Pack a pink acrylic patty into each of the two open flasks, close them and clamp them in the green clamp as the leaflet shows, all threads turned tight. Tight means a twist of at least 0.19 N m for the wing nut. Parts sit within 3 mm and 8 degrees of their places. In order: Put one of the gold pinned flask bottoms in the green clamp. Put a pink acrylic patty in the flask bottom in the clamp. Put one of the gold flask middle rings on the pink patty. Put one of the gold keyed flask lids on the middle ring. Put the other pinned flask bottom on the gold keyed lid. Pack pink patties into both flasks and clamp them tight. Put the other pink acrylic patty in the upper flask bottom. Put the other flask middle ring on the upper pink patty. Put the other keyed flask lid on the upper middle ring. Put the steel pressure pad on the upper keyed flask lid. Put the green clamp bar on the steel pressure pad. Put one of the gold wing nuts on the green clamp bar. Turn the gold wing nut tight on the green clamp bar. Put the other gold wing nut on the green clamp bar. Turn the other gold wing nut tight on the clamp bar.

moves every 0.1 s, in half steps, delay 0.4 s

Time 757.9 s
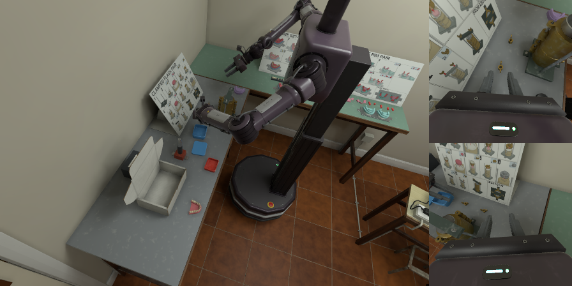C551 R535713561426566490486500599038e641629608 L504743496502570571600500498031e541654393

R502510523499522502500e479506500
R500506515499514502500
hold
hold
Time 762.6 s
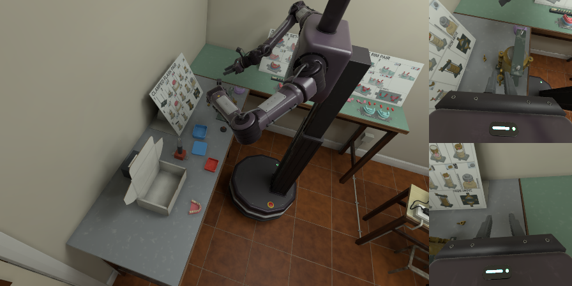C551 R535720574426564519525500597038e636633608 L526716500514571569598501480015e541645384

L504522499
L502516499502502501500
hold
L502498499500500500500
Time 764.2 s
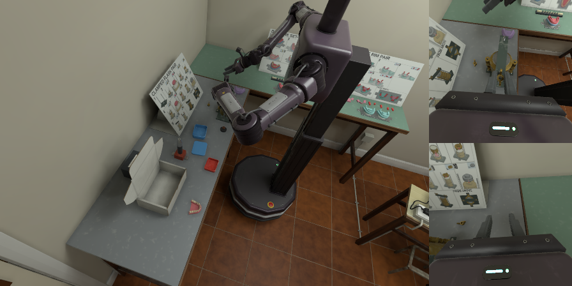C551 R535720574426564519525500597038e636633608 L535713501519570568596500473015e542644383

L504500507
L504500507e490498512
L503504505
L501508502
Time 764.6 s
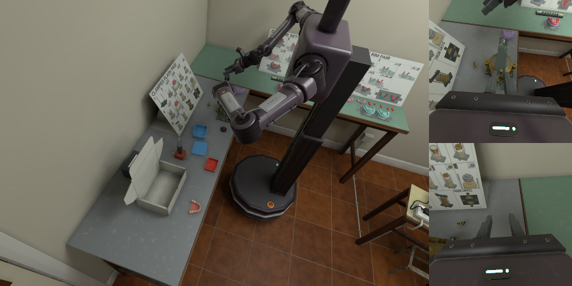C551 R535720574426564519525500597038e636633608 L536713503519570568596500473015e541645385

L502508501
L502508499
hold
hold
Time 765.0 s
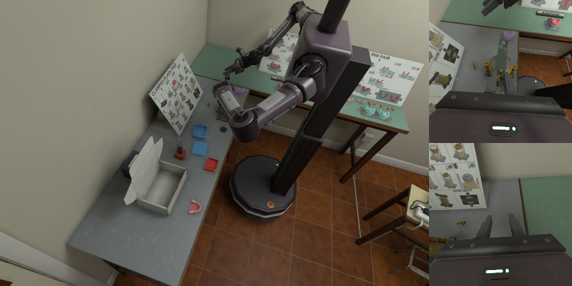C551 R535720574426564519525500597038e636634608 L536714505519570568596500473015e540645387

L501502496500500500535
hold
hold
hold
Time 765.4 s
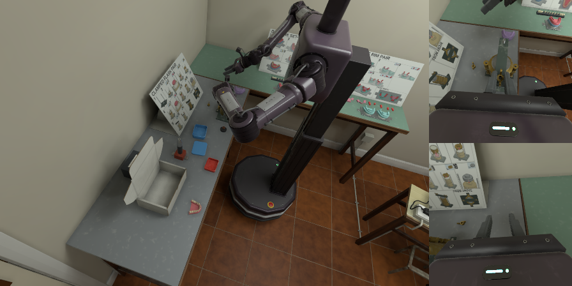C551 R535720574426564519525500597038e636634608 L536715505519570569596500473015e540646387

hold
L502498499
hold
hold
hold
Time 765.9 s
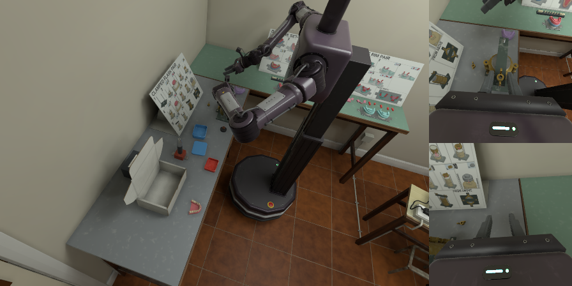C551 R535720574426564519525500597038e636634608 L536716505519570568596500473043e540646387

L501498498493500502500
L501498498486500504500
L502498501477500506500
L502498499469500508500
L502496499464500508500
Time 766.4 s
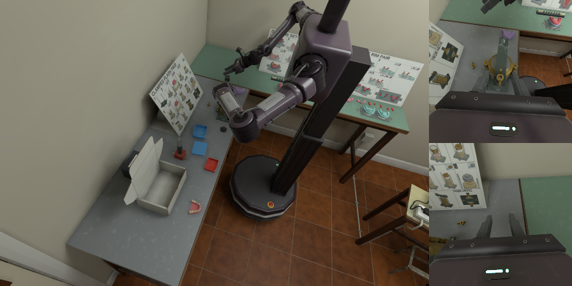C551 R535720574426564519525500597038e636634608 L536716505519570568596500473050e540646387

L502496501464500508500
L500496500464500510500
L501496502464500510500
L503496505464500510500e469466601
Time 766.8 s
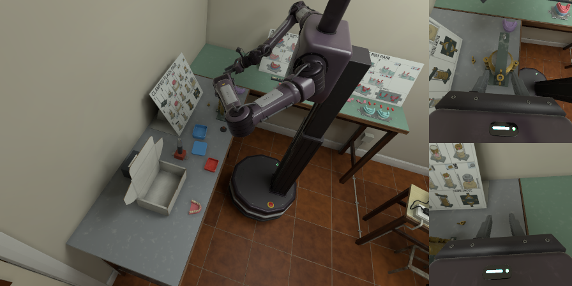C551 R535720574426564519525500597038e636634608 L536715505515583553596500473050e533643397

L504496507464500510500e473448609
L504496509466500509500e482444605
L504496507471500508500e493452596
L503496503477500506500e500462573
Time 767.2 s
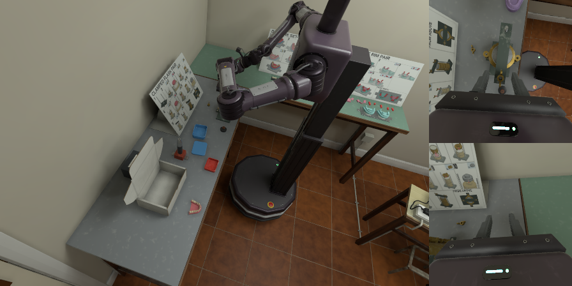C551 R535720574426564519525500597038e636634608 L536715506509594532596500473050e527639411

L502496501487500502500
L502496501494500500500
hold
L501500496
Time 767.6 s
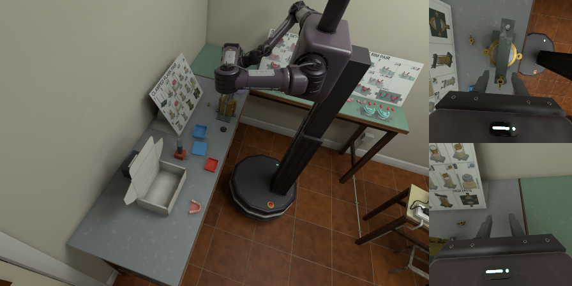C551 R535720574426564519525501597038e636634608 L537714509501600505596500473050e524626436

hold
hold
hold
hold
